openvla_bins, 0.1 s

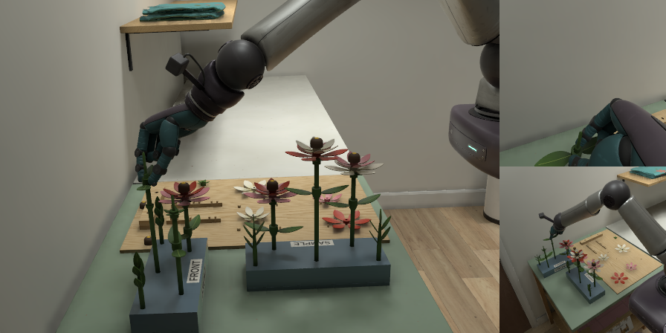R -168 14 919, -28 96 -4, -76 -20 61, 5, tips 16 31 124, 16 58 126, 7 44 65, -10 41 58, -22 41 52. Base. Camera 532, -4 -94 -33

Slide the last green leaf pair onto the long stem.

129 134 129 128 128 128 0 128 128 128 128 128 128 128 128 128 128 128 128 128 128 128 128 128 128
